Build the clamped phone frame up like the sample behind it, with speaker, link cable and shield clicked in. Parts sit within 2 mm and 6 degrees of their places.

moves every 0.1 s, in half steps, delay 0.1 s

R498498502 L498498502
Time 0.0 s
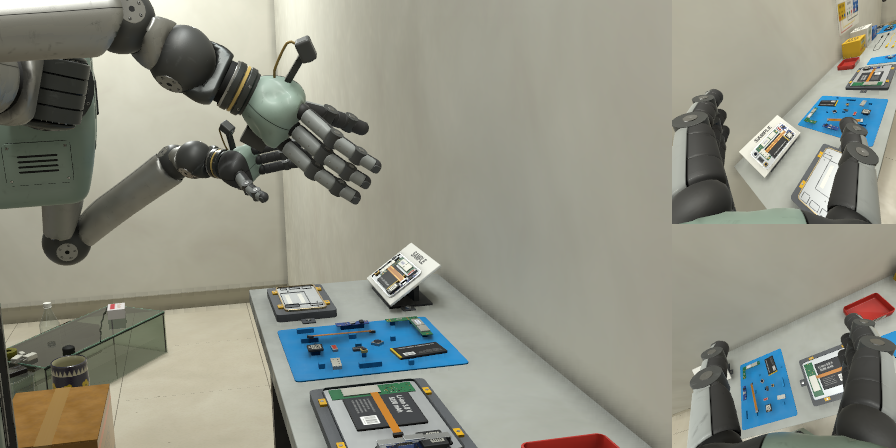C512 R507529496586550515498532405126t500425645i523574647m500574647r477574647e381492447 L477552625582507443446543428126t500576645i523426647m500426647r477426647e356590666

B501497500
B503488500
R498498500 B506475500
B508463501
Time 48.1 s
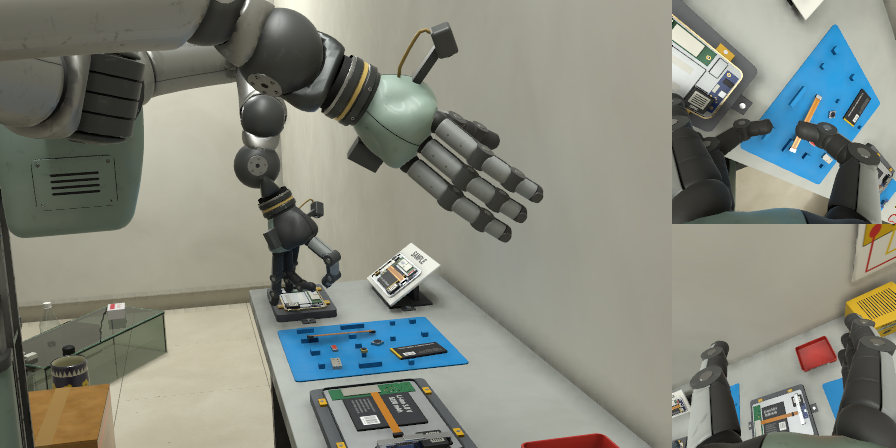C512 R539529442585550515498532405126t500425645i523574647m500574647r477574647e413492391 L494595581543590496568465436023t500521629i523398629m500480631r477401632e460499650

L517508415523556531500e574476399
L517512423525550537500
L512518430525544541500
L510524440523536539500
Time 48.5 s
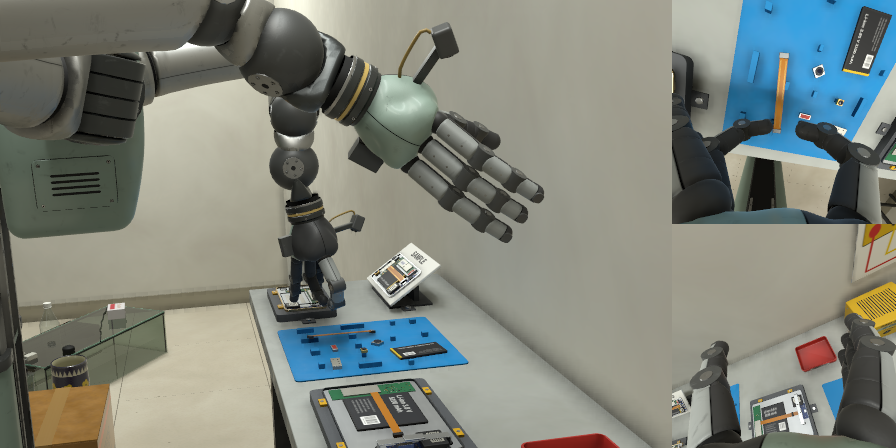C512 R539529441585550515498532405126t500425645i523574647m500574647r477574647e413492391 L497598562522598499539490409023t500521629i523398629m500480631r477401632e476495628

L506530456519526531500e536506393
L501530476511516520500e521500423
L498524492504508508500e509498460
L498512502500502502500e503500484
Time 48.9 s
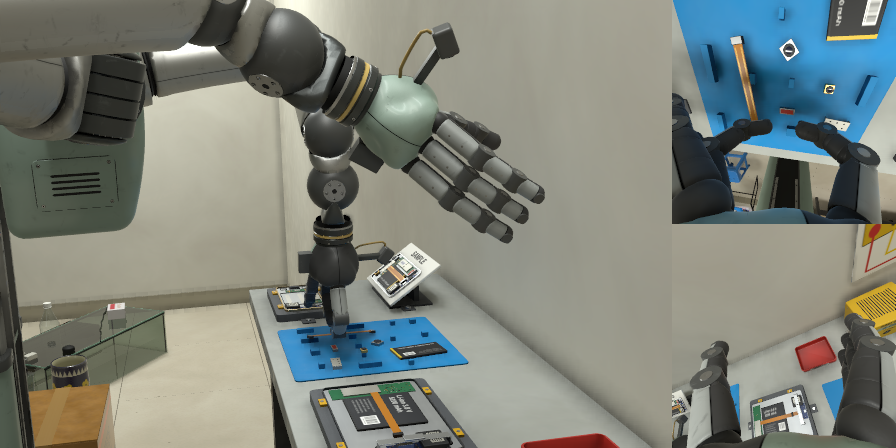C512 R540529441585550515498532405126t500425645i523574647m500574647r477574647e413492391 L499605551498599511519511402023t500521629i523398629m500480631r477401632e484496606

L498504502
hold
hold
hold
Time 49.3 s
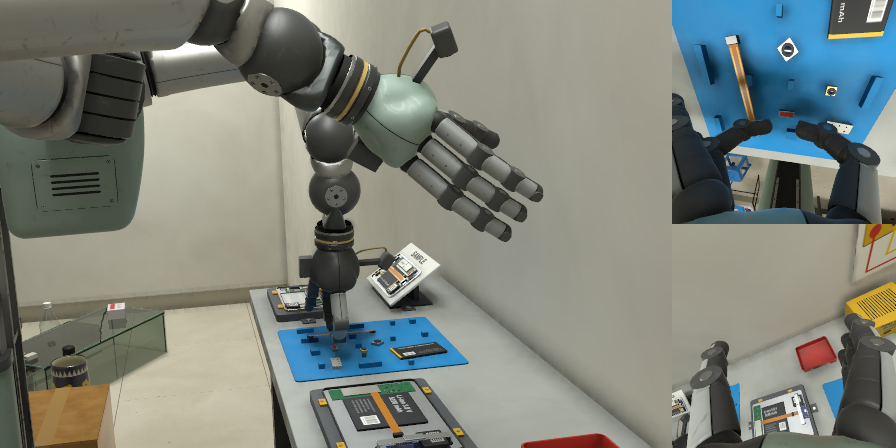C512 R539529441585550515498532405126t500425645i523574647m500574647r477574647e413492391 L499606551497599511518511402023t500521629i523398629m500480631r477401632e484496604

L498504502502500498500
L496508504502500496500
L496510502502500496500
L498510502502500496500
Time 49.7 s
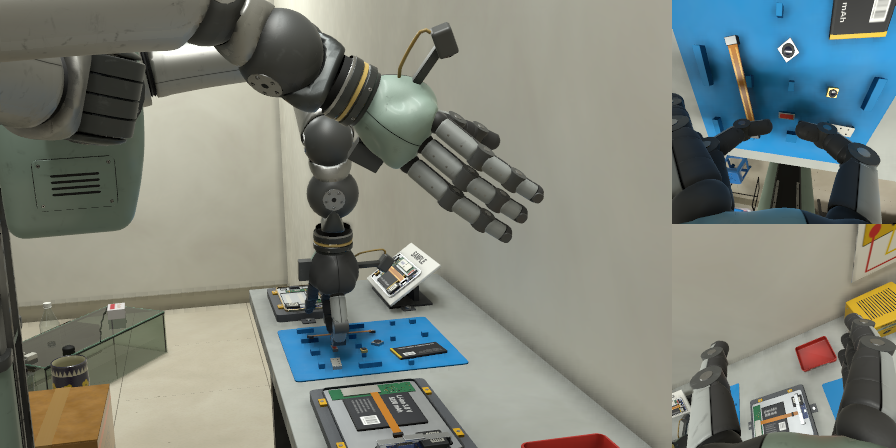C512 R539529441585550515498532405126t500425645i523574647m500574647r477574647e413492391 L499607551499599512519512402023t500521629i523398629m500480631r477401632e485497604

L498510500504500496500
L498510500504498496500
L498508502
L498506504500500498500
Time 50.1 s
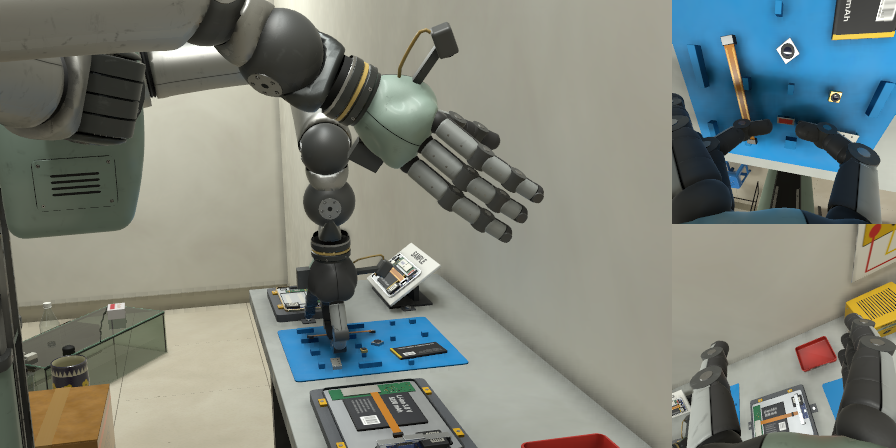C512 R539529441585550515498532405126t500425645i523574647m500574647r477574647e413492391 L499610551501599515520514403023t500521629i523398629m500480631r477401632e485498601

L496502506
L496500510
L496500512
hold
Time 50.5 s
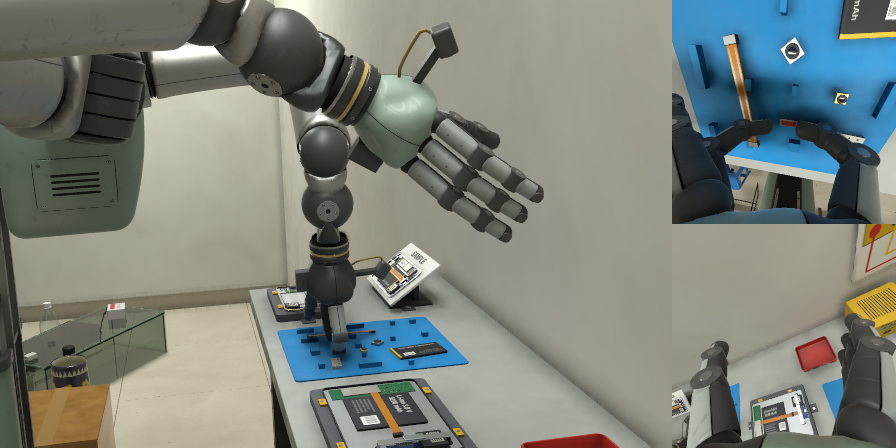C512 R539529441585550515498532405126t500425645i523574647m500574647r477574647e413492391 L499611553502599514520514403023t500521629i523398629m500480631r477401632e485499602

L498498500
hold
hold
hold
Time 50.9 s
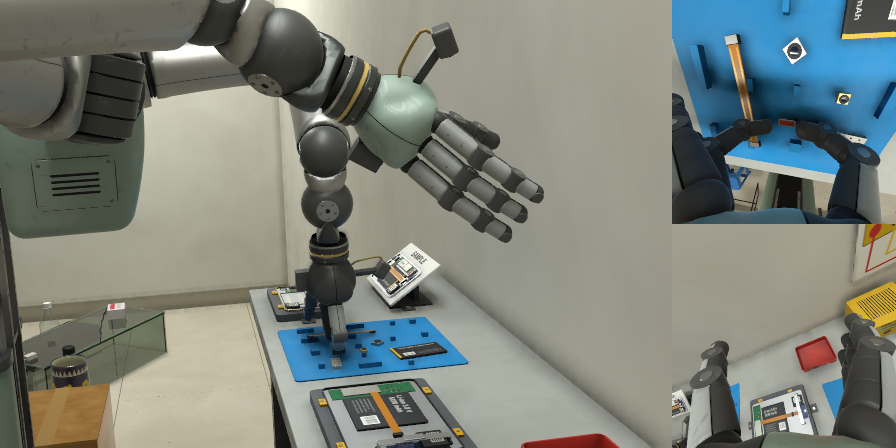C512 R539529441585550515498532405126t500425645i523574647m500574647r477574647e413492391 L499611553502599514520514403023t500521629i523398629m500480631r477401632e485499602

hold
L498494502500498500500t500495500m500504500r500497497
L498490500500492500500t500496499m500504498
L498488500498472496500t500488494i500504503m500517490r500499499
L498488502494450494500t500498500i500500499m500502500r500496497
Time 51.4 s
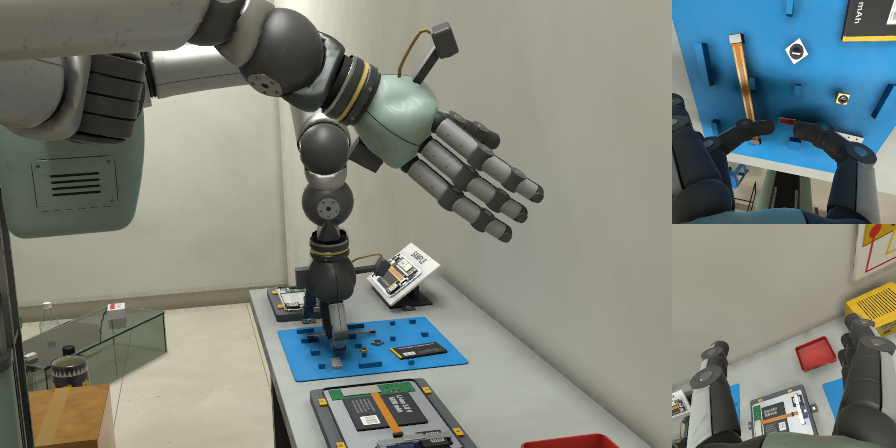C512 R539529441585550515498532405126t500425645i523574647m500574647r477574647e413492391 L499609553501599514525514404016t500518629i523398629m500484630r477401633e485498602

L496490502492436494500t500496498i500501501m500507497r500497497
L496492502494432494500t500489494i500503503m500516491r500500499
L498494502494432494500t500502501i500498499m500497502r500498498
L498494502494432494500t500504503m500491506
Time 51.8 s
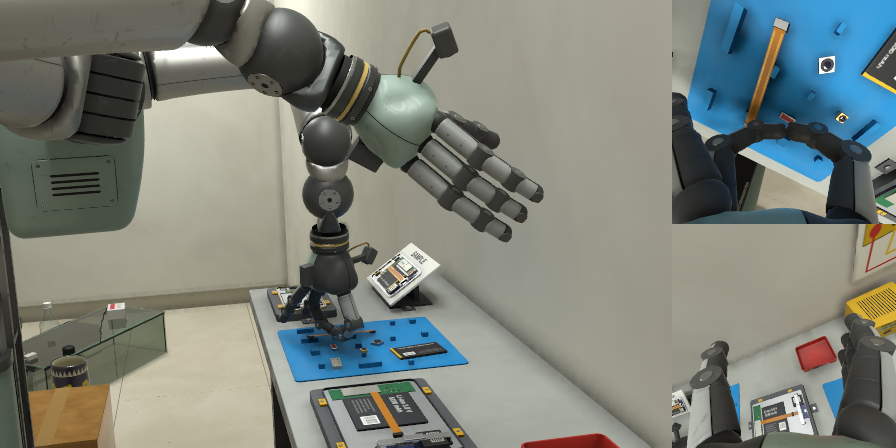C512 R539529442585550515498532405126t500425645i523574647m500574647r477574647e413492391 L498608553501600509567506426000t500510625i523400632m500496624r477401631e484501608

L496494502494430494500
L498494502494430496500e496496514
L498494502494430498500e496486510
L498494502496432498500
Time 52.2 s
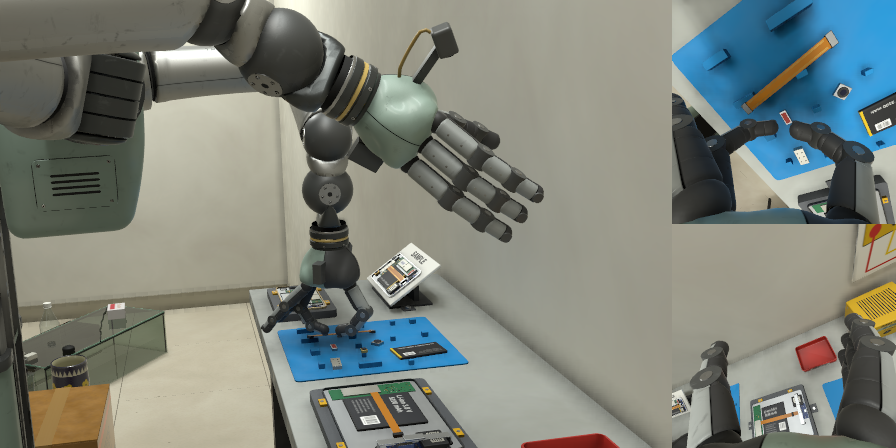C512 R539529441585550515498532405126t500425645i523574647m500574647r477574647e413492391 L498607553501600505595500470011t500515629i523397629m500486631r477398629e483503613

L498498500496438498500
L498500502496446498500
L498500502496464500500
L496502502498478500500
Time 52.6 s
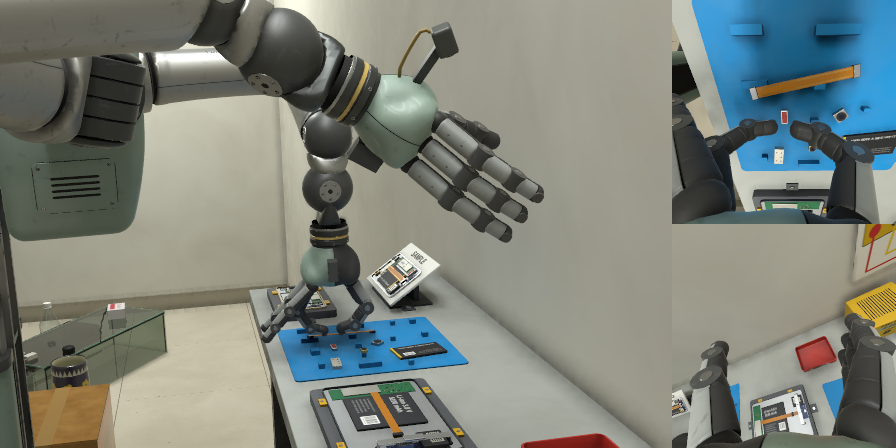C512 R539529441585550515498532405126t500425645i523574647m500574647r477574647e413493391 L498606553501600501599499513012t500515629i523397629m500486631r477398629e482504617

L496502502498490500500
hold
hold
hold
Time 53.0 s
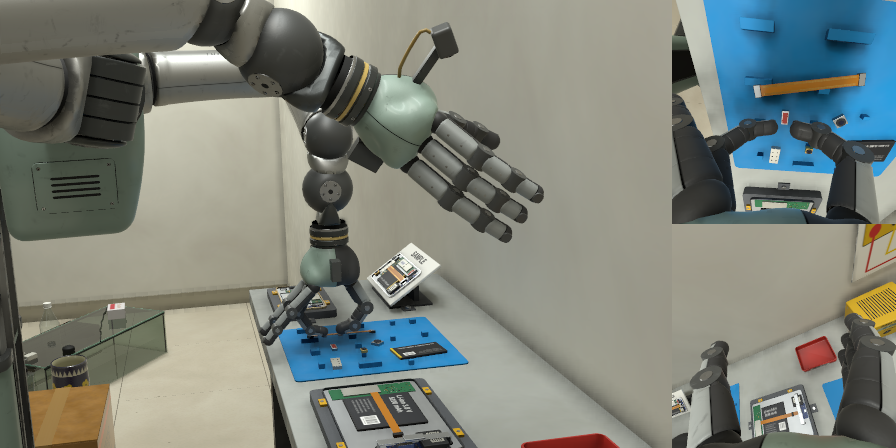C512 R539529441585550515498532405126t500425645i523574647m500574647r477574647e413493391 L498607553501600500598499520012t500515629i523397629m500486631r477398629e481506618

L498502500
L498506500
L498508502
L498510502
L498510502
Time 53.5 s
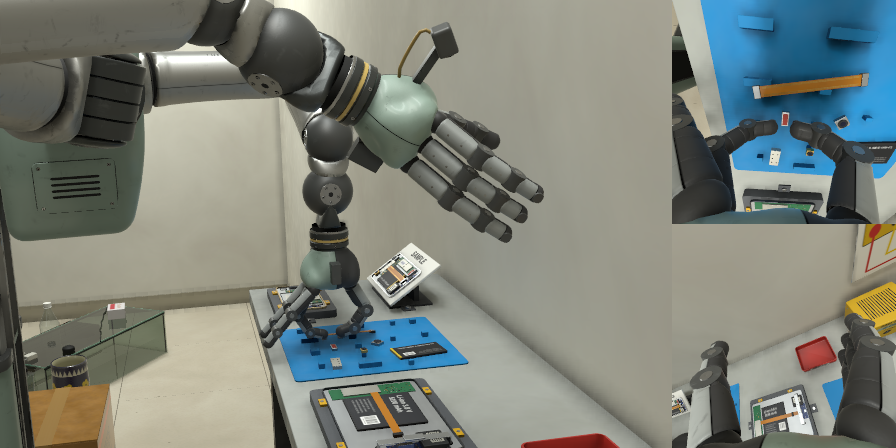C512 R539529441585550515498532405126t500425645i523574647m500574647r477574647e413493391 L498608553501600500598499519012t500515629i523397629m500486631r477398629e481507618

L498510500
L498510500
L498508502500502500500
L498504502
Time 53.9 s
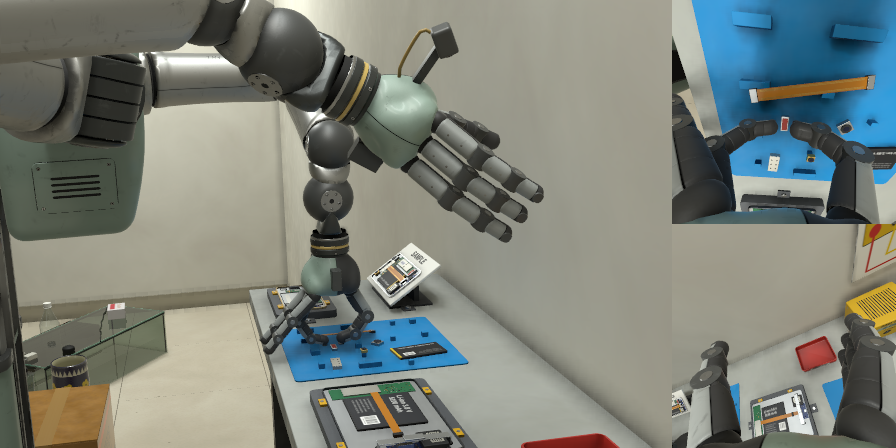C512 R539529441585550515498532405126t500425645i523574647m500574647r477574647e413493391 L498611553501600500598499519012t500515629i523397629m500486631r477398629e482508617

hold
hold
Lt500498500m500501500
Lt500494500m500505500
hold
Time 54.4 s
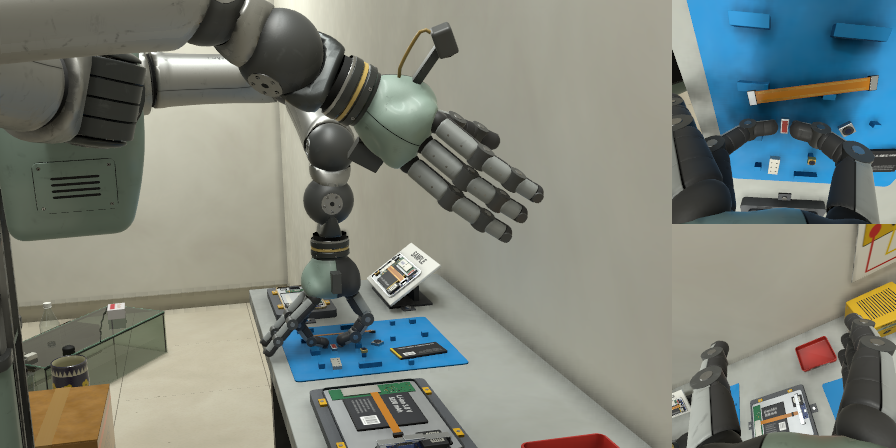C512 R539529441585550515498532405126t500425645i523574647m500574647r477574647e413493391 L498611553501600500598499519011t500515629i523397629m500486631r477398629e482509617

Lm500505500
Lt500496500m500505500
Lt500500499m500502498
Lt500499498i500503503m500505497r500505504
Li500506505r500506505
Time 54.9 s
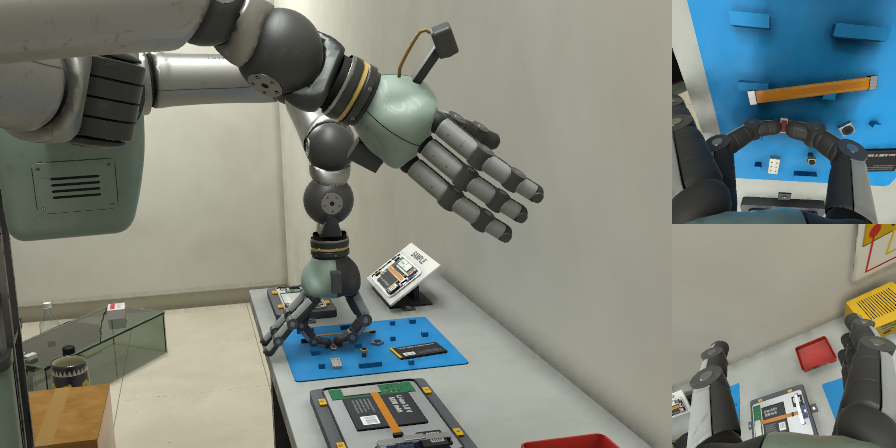C512 R539529441585550515498532405126t500425645i523574647m500574647r477574647e413493391 L498611553501600500598499519003t500511630i523397629m500490632r477398629e482509617

Lt500497498i500507506r500506505
Lr500506505
Li500505504r500506505
Li500503502r500507505
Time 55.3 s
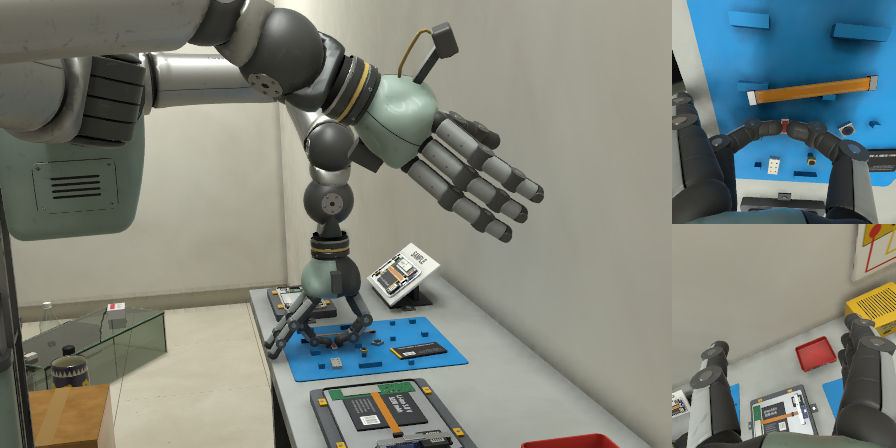C512 R539529441585550515498532405126t500425645i523574647m500574647r477574647e413493391 L498611553501600500598499519003t500512629i523403634m500491631r477404635e482509617

L498490502r500504502
L498478502500498498500e500480502
Re504492500 L493468518494484486500i500503502r500502501
L489468538489468472500i500504503r500503502
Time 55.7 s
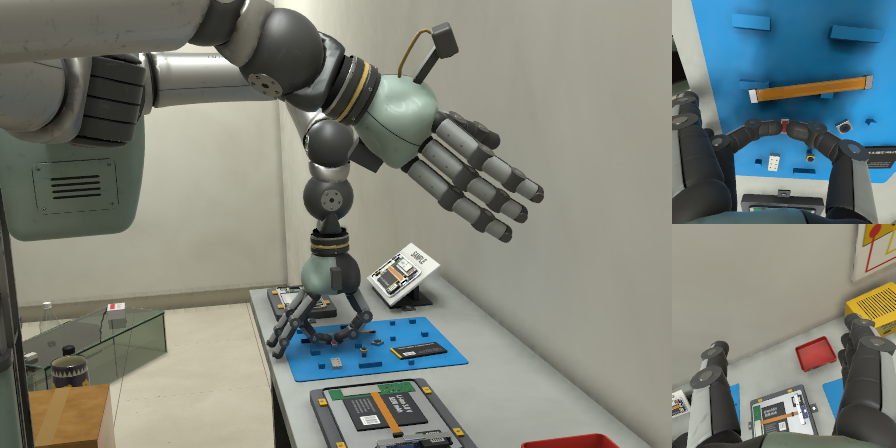C512 R539529441585550515498532405126t500425645i523574647m500574647r477574647e413493391 L499609553501600500598499519003t500512629i523407637m500491631r477410639e482507618

L486470554485456463500
L482478563483446463500
L484482567481440469500i500500499
L484486569481438477500
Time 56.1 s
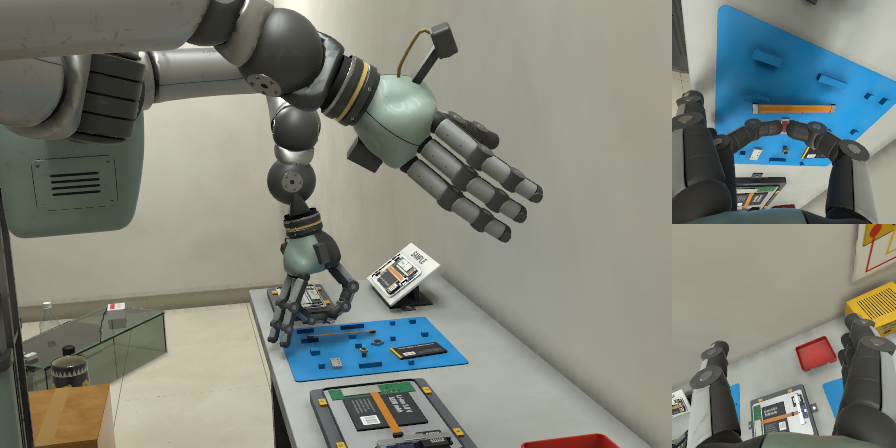C512 R539529442585550515498532405126t500425645i523574647m500574647r477574647e413492391 L497603563527596494584479549003t500512629i523410639m500491631r477413641e473505635

L483490573482434487500i500501500
L485492576482432497500i500503502
L487494576486434508500
L487498574487436518500e461484535
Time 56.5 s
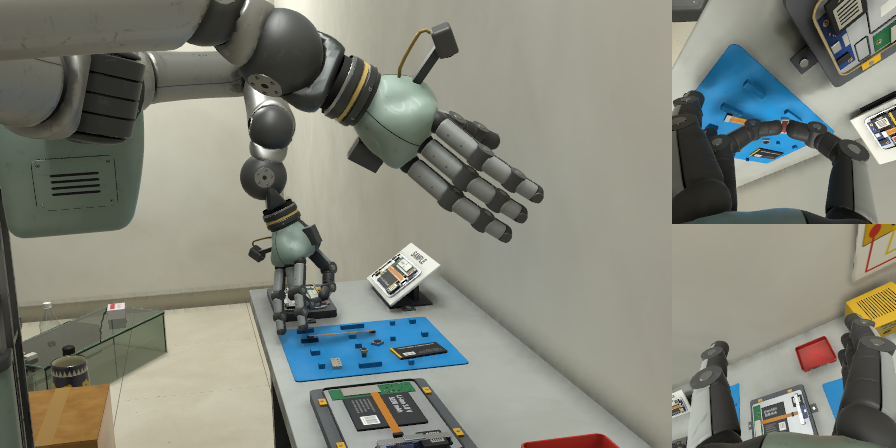C512 R539529441585550515498532405126t500425645i523574647m500574647r477574647e413492391 L494601579539592497548482586003t500512629i523411639m500491631r477413641e461507649

L489500572489436528500
L492504568491440538500
L494508556493450538500
L494512544493460534500e496494502
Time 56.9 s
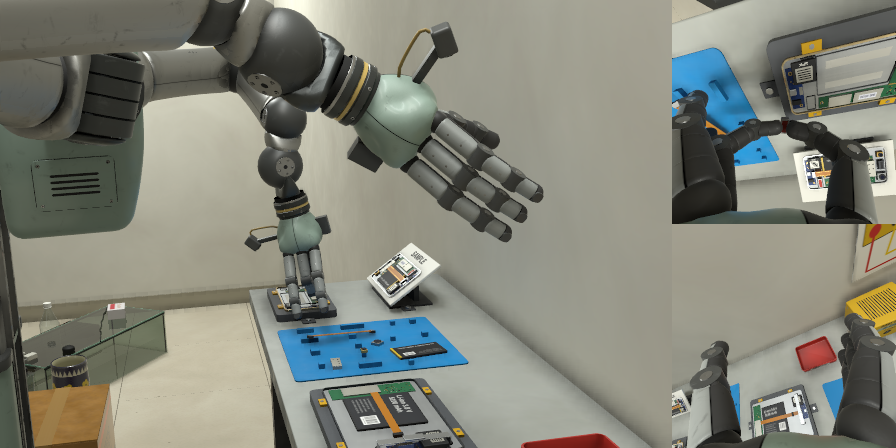C512 R539529441585550515498532405126t500425645i523574647m500574647r477574647e413492391 L491601595520598503505496600003t500512629i523414641m500491631r477413641e454504656

L495516530495472526500e504492496
L495520518497484516500e510492490
L496514508500494508500
L498504504500498502500
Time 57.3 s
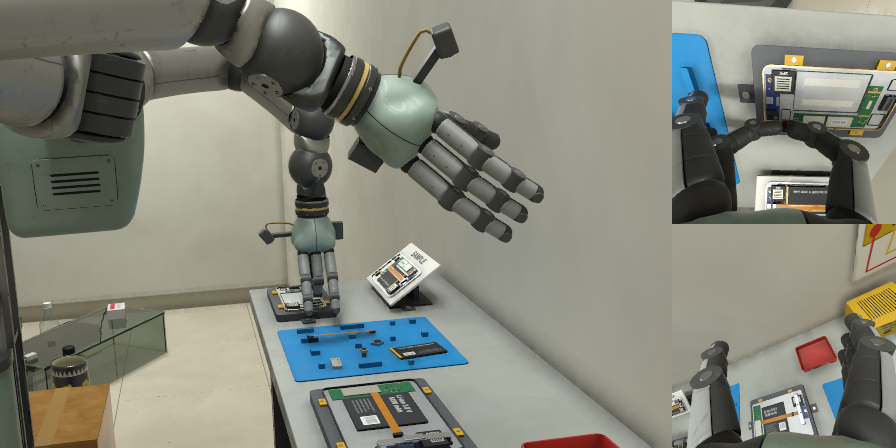C512 R539529441585550515498532405126t500425645i523574647m500574647r477574647e413492391 L490605602500600502483498599003t500512629i523414641m500491631r477413641e454503656

hold
hold
hold
L498502500500502496500
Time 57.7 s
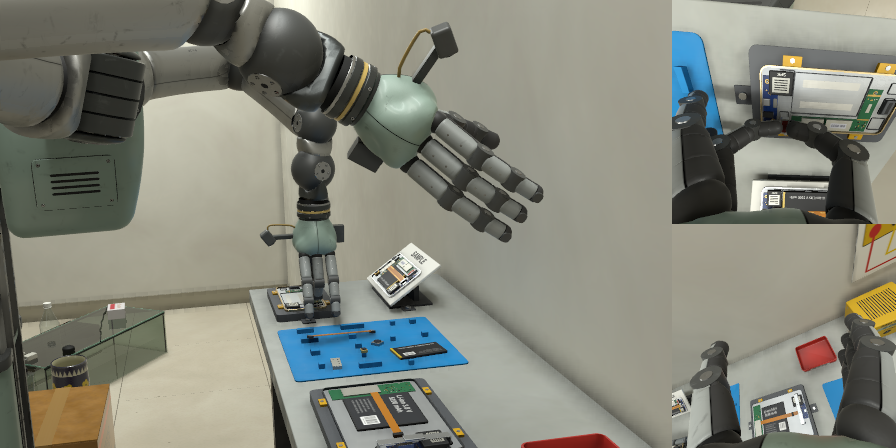C512 R539529441585550515498532405126t500425645i523574647m500574647r477574647e413492391 L490606602499600501482498598003t500512629i523414641m500491631r477413641e454503656

L498506498498502494500
L498510500
L496510502
hold
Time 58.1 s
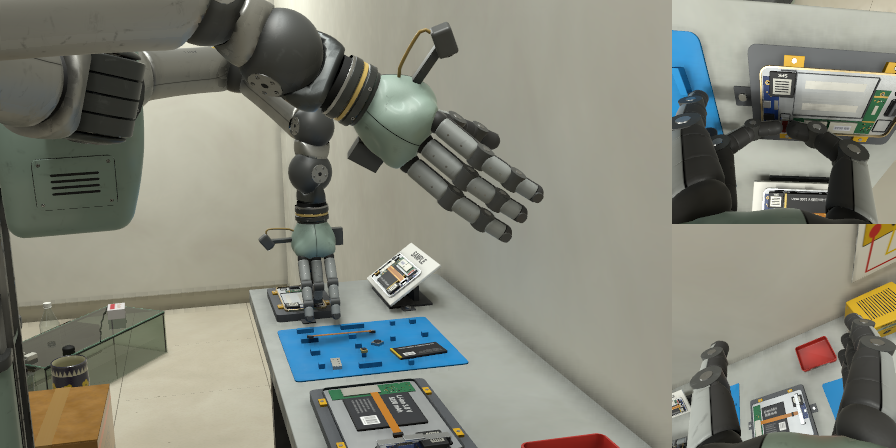C512 R539529441585550515498532405126t500425645i523574647m500574647r477574647e413492391 L490607602501600501483499599003t500512629i523414641m500491631r477413641e453504657

hold
hold
Lt500498499m500502499
Lt500499500m500501500
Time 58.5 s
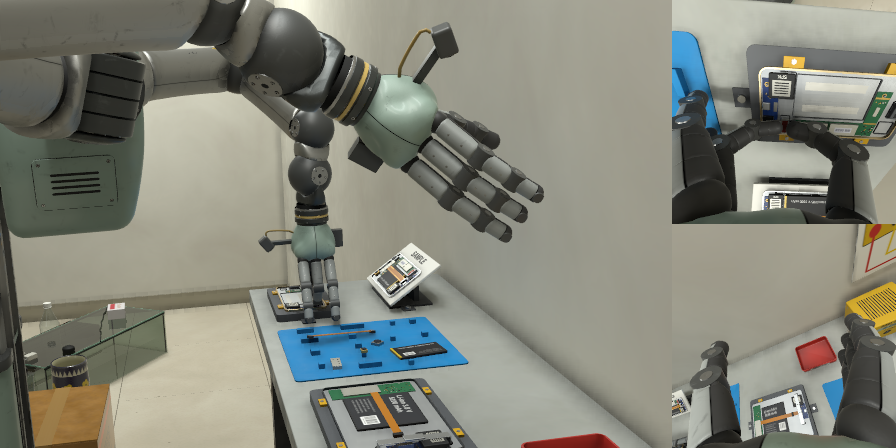C512 R539529441585550515498532405126t500425645i523574647m500574647r477574647e413492391 L490608602501600501483499599003t500512629i523414641m500491631r477413641e453504657

Lt500501500m500499500
hold
Lt500502500m500498500
Lt500503500i500493495m500497500r500493495
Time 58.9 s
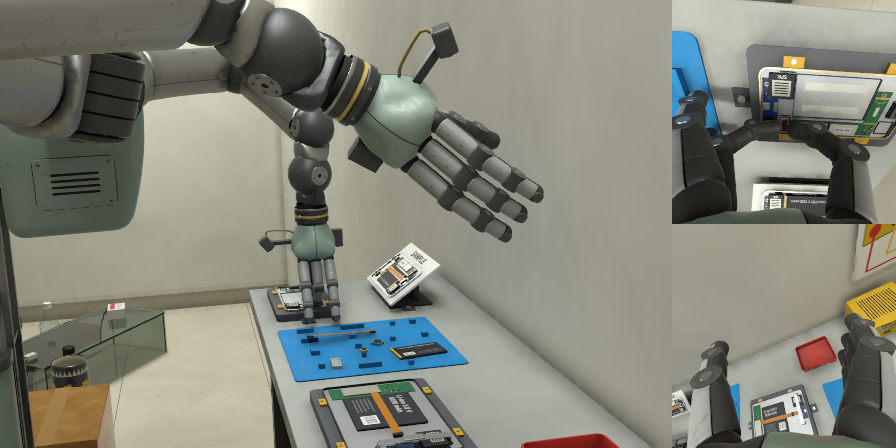C512 R539529441585550515498532405126t500425645i523574647m500574647r477574647e413492391 L490608602501600501483499599004t500512629i523414641m500490631r477413641e453504657

Lt500502500i500488492r500489492
Lr500490493
Li500493495r500493495
Li500497497r500496497
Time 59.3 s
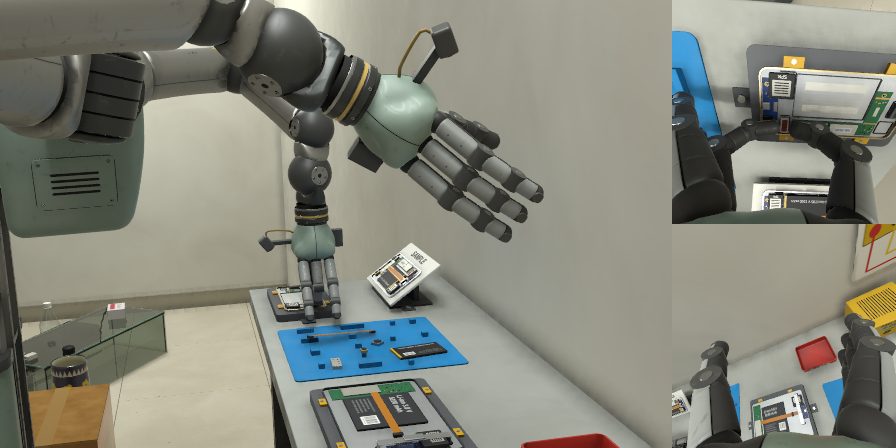C512 R539529441585550515498532405126t500425645i523574647m500574647r477574647e413492391 L490608602501600501483499599009t500514629i523403634m500488631r477403634e453504657

hold
hold
L498490502500500498500t500502500m500498500
L498482498500500496500
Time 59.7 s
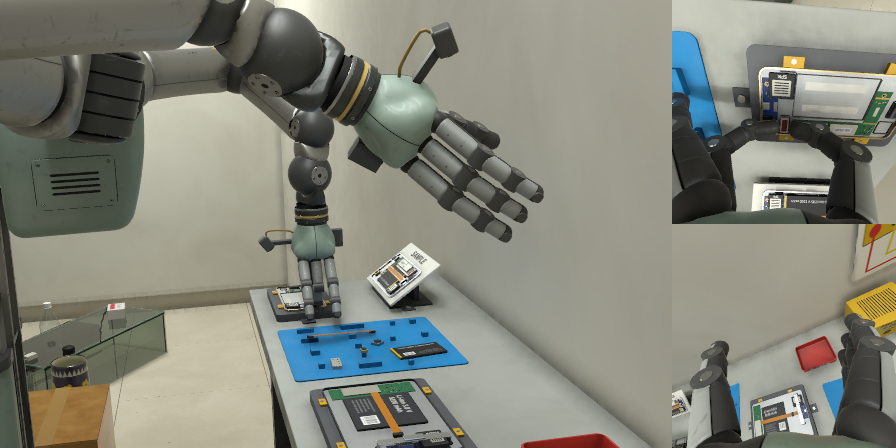C512 R539529441585550515498532405126t500425645i523574647m500574647r477574647e413492391 L490608602501600501483499599009t500514629i523401632m500488631r477401632e453504657

L501478484500500486500i500498499r500498499
L505480470503500476500i500498498r500497498
L509482458501500468500i500498498
L514484448499500464500r500499499
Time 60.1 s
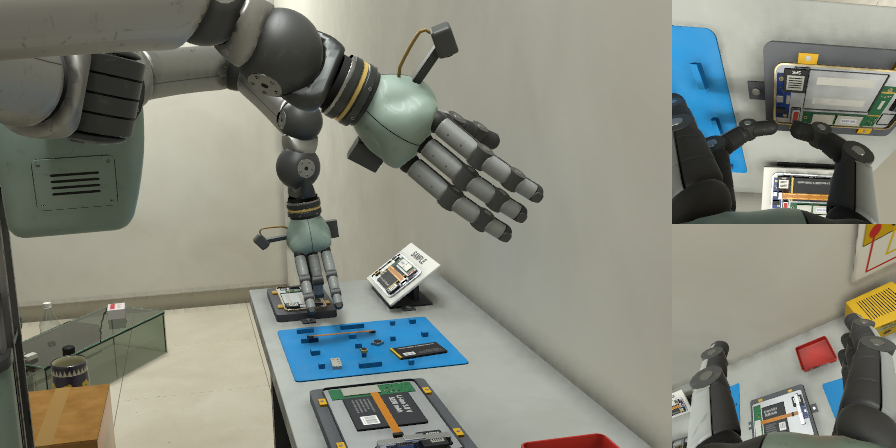C512 R539529441585550515498532405126t500425645i523574647m500574647r477574647e413492391 L491604599511599502483500599013t500516629i523398630m500486631r477398630e453503657

L514486436495500462500i500496496e525508481
L518490429493502464500i500496496e537512471
L525492417491502472500r500498498e548516456
L529492407489502480500e552518444
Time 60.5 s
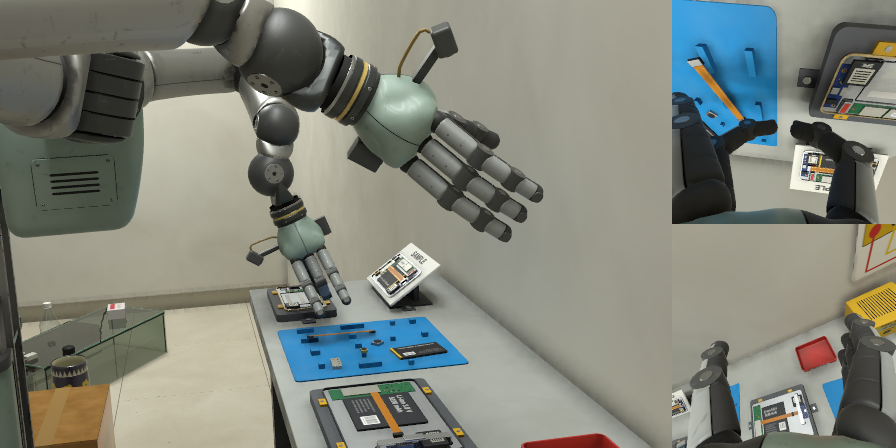C512 R539529441585550515498532405126t500425645i523574647m500574647r477574647e413492391 L496601583540592499485508599013t500516629i523401633m500486631r477399631e458504653

L531494403488504496500e556510440
L531498405490504512500e554502432
Re502504498 L531500411495504524500i500496496
L529500419499504532500
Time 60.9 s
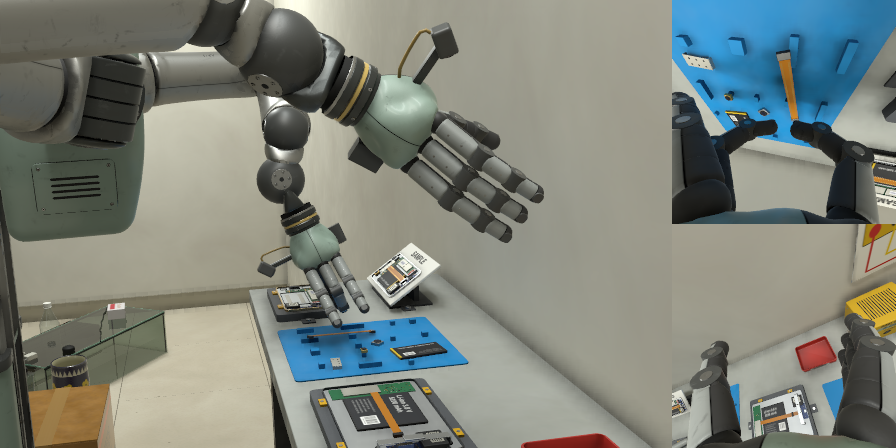C512 R539529441585550515498532405126t500425645i523574647m500574647r477574647e413493391 L504601561539592491487515598013t500516629i523402633m500486631r477399631e470506639

L526502431501502536500
L520510445503502536500
L516508457505502532500i500496496
L509510468505502526500
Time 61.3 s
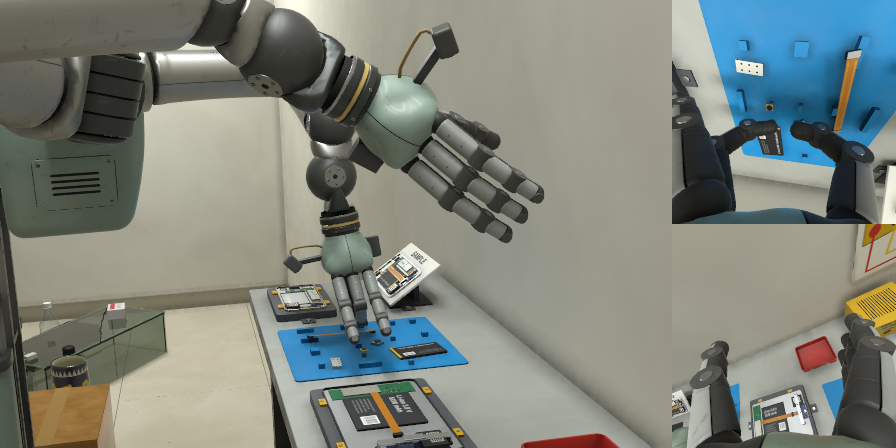C512 R539529441585550515498532405126t500425645i523574647m500574647r477574647e413493391 L509602547513599492485510598013t500516629i523402633m500486631r477399631e480506621

L505512478503500516500
L502514488502500508500i500494494
L500508498500500504500
Li500496496
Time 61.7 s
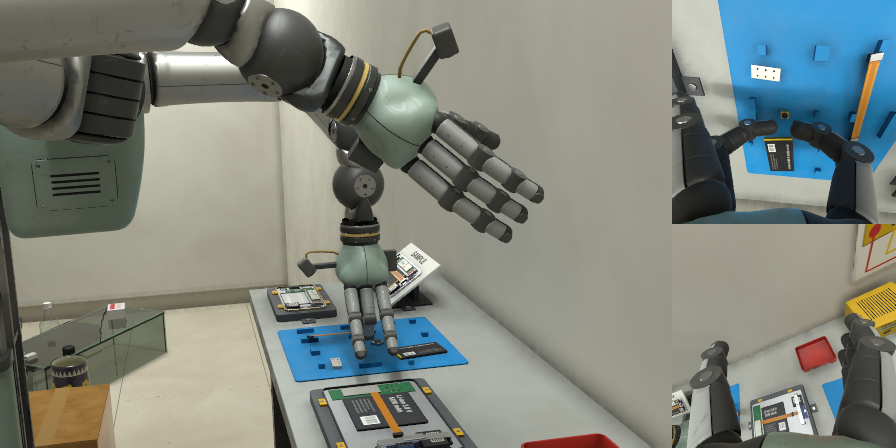C512 R539529441585550515498532405126t500425645i523574647m500574647r477574647e413493391 L510604542502600495485506599013t500516629i523402633m500486631r477399631e484508611

Li500496496
hold
L498500500i500496496
L498504500
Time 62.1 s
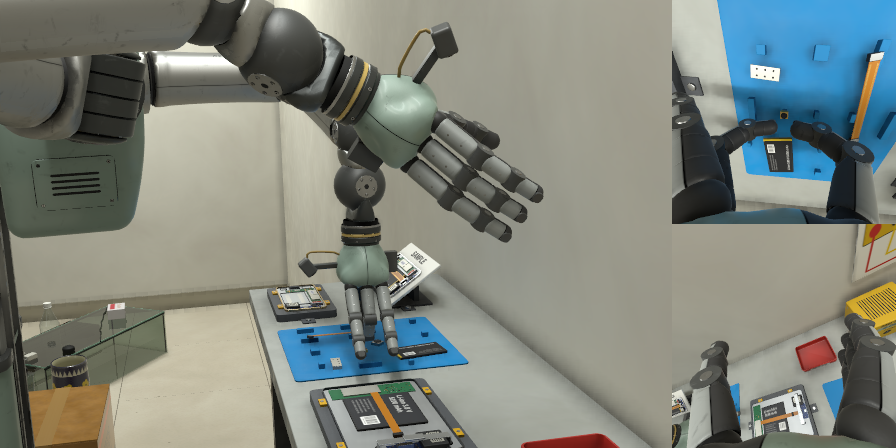C512 R539529441585550515498532405126t500425645i523574647m500574647r477574647e413493391 L510605543501600494484506599013t500516629i523402633m500486631r477399631e484508611

L498508500500500498500
L496510502
L496510502498498498500i500496496
L498510500
